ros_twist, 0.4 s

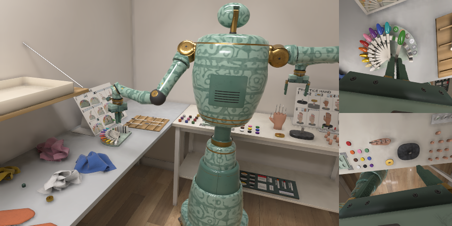R 319 -439 292, 0 0 -100, 0 -100 0, 110. L -45 648 107, 0 2 -100, 81 -58 -1, 7. Base. Camera -1342 18 654, 92 21 -32, 23 -97 2

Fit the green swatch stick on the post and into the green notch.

right_twist: {linear: {x: 0.000, y: 0.000, z: 0.000}, angular: {x: 0.00, y: 0.00, z: 0.00}}
right_gripper: {position: 0.110}
left_twist: {linear: {x: -0.002, y: 0.015, z: -0.003}, angular: {x: 0.00, y: 0.00, z: 0.00}}
left_gripper: {position: 0.004}
cmd_vel: {linear: {x: 0.000, y: 0.000}, angular: {z: 0.000}}
